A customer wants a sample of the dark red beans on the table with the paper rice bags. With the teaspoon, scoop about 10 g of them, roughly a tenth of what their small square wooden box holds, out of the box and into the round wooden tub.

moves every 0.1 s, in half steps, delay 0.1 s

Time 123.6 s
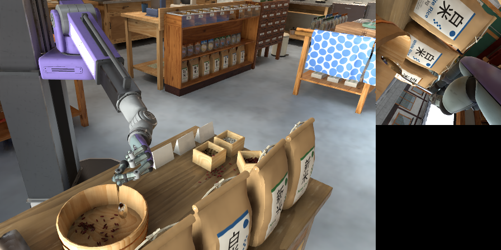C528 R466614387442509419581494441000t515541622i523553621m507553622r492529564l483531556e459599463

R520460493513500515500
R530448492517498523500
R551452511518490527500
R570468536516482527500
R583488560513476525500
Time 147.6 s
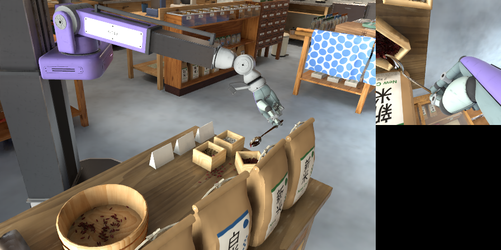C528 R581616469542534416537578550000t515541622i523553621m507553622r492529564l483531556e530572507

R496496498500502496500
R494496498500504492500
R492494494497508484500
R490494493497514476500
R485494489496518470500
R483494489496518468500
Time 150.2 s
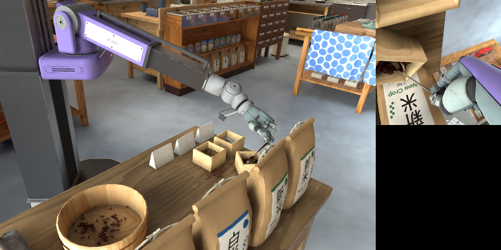C528 R575630463522507403570569521000t515541622i523553621m507553622r492529564l483531556e524597514

R508522506490498537500
R508520508490496537500m498493497l501500501
R508514508492492532500
R507506510492490531500
R507502512491488527500t501518491m500495497
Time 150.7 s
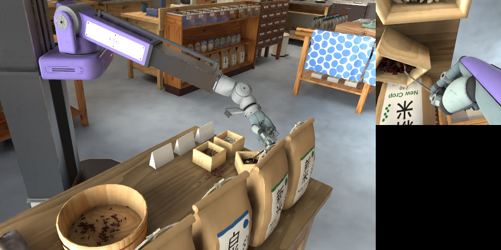C528 R577635464523505403545588516000t515541622i523554621m506552622r492529564l483531556e534599517

R507498514491486525500
R509502516489484527500
R509504520487482527500
R505500518487480525500t501517492m499492496
R501488516489480523500
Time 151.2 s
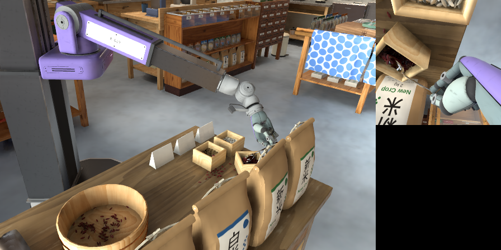C528 R580637468534504406522597512000t515542622i523554621m506553622r492529564l483531556e537599520

R499480514489482521500
R497478516489482521500m500493497
R495478514485482521500
R493478514483480523500
R491478513481482525500
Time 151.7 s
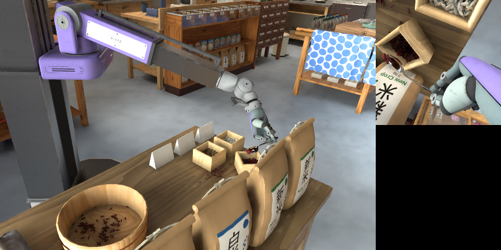C528 R580633472547502412505600505000t515542622i523554621m506553622r492529564l483531556e535597523

R488478509481484525500
R488478507479486525500
R490482505481488523500
R492486502485490517500
R494490500491494511500
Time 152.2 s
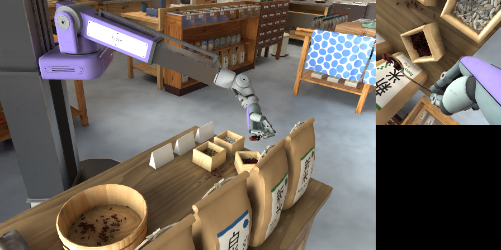C528 R579628475560500420482598487000t515542622i523554621m507553622r492529564l483531556e533595527

R496494500494498504500
hold
hold
hold
R498498500500500500500
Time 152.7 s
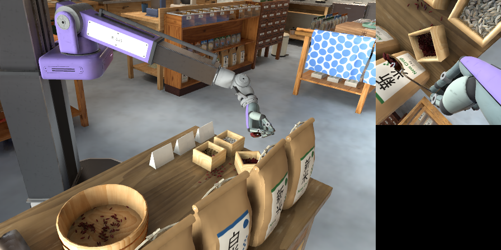C528 R578627475562499421478596482000t515542622i523554621m507553622r492529564l483531556e533595527

Rm499492496
hold
R494498494
R485498489500502500500
R473498475500506500500
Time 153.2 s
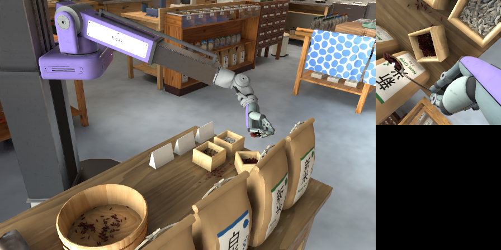C528 R578627475562499421478596482000t515542622i523554621m506553622r492529564l483531556e533595527

R462496464500510500500
R447496449500514500500
R439494441500516500500
R432494438500516500500
R432494436500518498500
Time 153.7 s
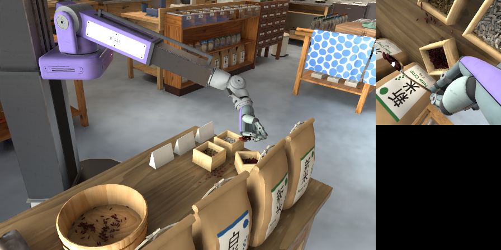C528 R568627465555499416477596484000t515542622i523554621m506553622r492529564l483531556e527594520

R430496436500518498500
R432496436500518500500
R432494436500518500500
R432494436500518500500
R432494436500518498500
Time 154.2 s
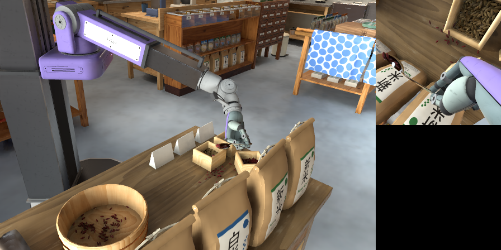C528 R551626449542499409475596487000t515542622i523554621m506553622r492529564l483531556e518594509

R432496436500518500500
R432496436500518500500
R432496436500516500500
R432494436500516498500
R432494436500518500500
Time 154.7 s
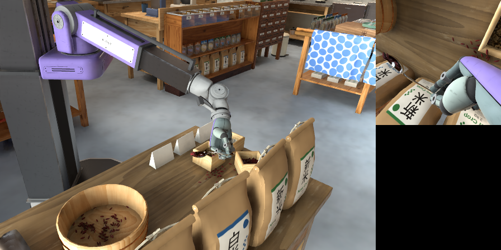C528 R534625433529499404474596491000t515542622i523554621m506553622r492529564l483531556e509593496

R432494436500518500500
R432496436500518500500t501516493
R432496436500518498500
R434496435500518500500
R434496435500518500500
